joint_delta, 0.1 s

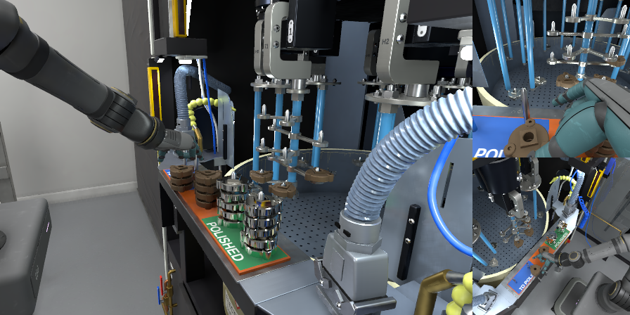R joints 84 47 95 141 56 -23 -42, 458 110 961, 21 65 -73, 95 -31 0, 55, tips 12 -7 104, 13 86 105, 6 36 62. Torso joints 523. Base. Camera 283 -548 1163, 41 86 -29, 90 -43 1

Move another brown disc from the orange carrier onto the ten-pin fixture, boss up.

R482523477503466485508500t500500501i499500500m500500499 B500500500
